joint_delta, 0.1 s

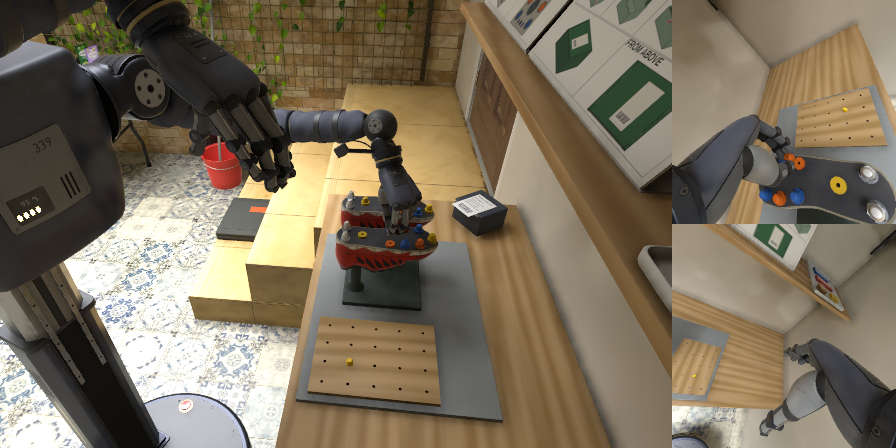R joints 120 10 -77 100 -95 102 -91, 438 54 613, 0 0 -100, 100 0 0, 96, tips 15 -12 123, 21 106 124, 4 106 125, -13 107 122, -28 104 102. L joints 8 57 4 88 82 -73 -45, 491 462 249, 0 0 -100, -77 64 0, 7, tips 15 -36 124, 24 -59 125, 6 -57 126, -10 -41 58, -22 -41 52. Torso joints 874. Base. Camera 718 -269 843, -35 71 -61, 89 45 0

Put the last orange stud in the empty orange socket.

L500497498496498503496493t501493498i499505498m500503499r500500500l501501501 B500500500
